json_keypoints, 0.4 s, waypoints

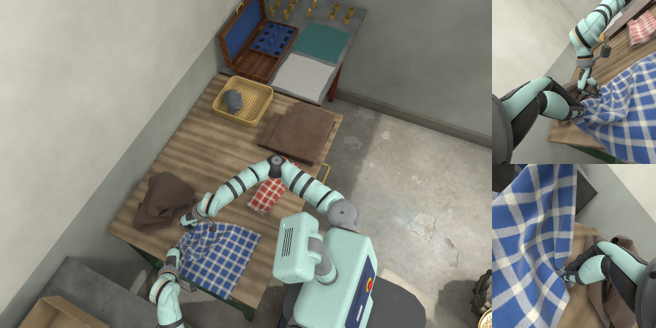R 673 2 817, 5 3 -100, 85 53 6, 0, tips 13 31 105, 18 41 105, 4 41 106. L 614 135 931, 16 -27 -95, -50 81 -31, 0, tips 12 -34 105, 18 -38 104, 4 -39 105. Base. Camera 196 309 2148, 26 -43 -86, -89 -45 -5
{"right": {"points": [667.3, -1.3, 936.6, 664.6, -3.0, 816.3, 681.6, 7.6, 817.4], "thumb": [12.8, 31.3, 105.4], "index": [18.0, 41.5, 105.3], "middle": [3.5, 41.3, 106.3]}, "left": {"points": [593.9, 167.1, 1045.2, 608.6, 143.0, 928.2, 618.7, 126.8, 934.5], "thumb": [11.8, -33.9, 104.8], "index": [17.8, -38.0, 104.1], "middle": [3.8, -38.7, 105.4]}, "base": [0.0, 0.0, 0.000]}

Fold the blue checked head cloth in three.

{"right": {"points": [659.4, -12.8, 957.0, 657.4, -13.1, 836.6, 674.6, -3.0, 837.9], "thumb": [17.3, 67.5, 85.5], "index": [14.8, 19.4, 92.9], "middle": [4.3, 27.4, 98.0]}, "left": {"points": [593.2, 166.6, 1045.9, 608.0, 142.6, 928.8, 618.0, 126.5, 935.1], "thumb": [17.0, -67.9, 84.9], "index": [13.7, -17.8, 91.4], "middle": [4.9, -27.1, 98.4]}, "base": [0.0, 0.2, 0.000]}
